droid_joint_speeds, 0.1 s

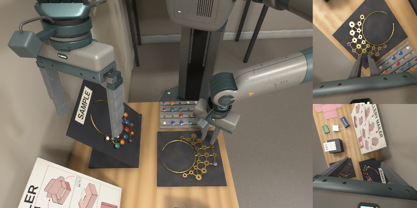R joints 102 0 -67 41 71 -103 38, 808 -30 352, 25 0 -97, 0 -100 0, 128. L joints 103 38 -120 109 93 -66 58, 577 211 39, 1 0 -100, -16 -99 0, 23. Torso joints 708. Base. Camera 961 211 697, -55 -28 -79, -40 91 -5

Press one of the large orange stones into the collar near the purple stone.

[0.00, 0.00, 0.00, 0.00, 0.00, 0.00, 0.00, 0.00, 0.00, -0.14, 0.05, 0.49, -0.17, -0.04, 0.46, 0.82, 0.000, 0.000, 0.000, 0.00]
